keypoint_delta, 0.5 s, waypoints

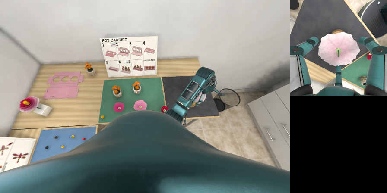R 349 646 344, 0 100 0, -96 0 -27, 118, tips 0 -68 152, 58 34 153, -58 34 153. Base. Camera 778, 0 89 45, 100 0 0

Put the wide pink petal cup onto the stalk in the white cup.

R499498500505500501496500499t500499500i501500500m499500500 B500500500
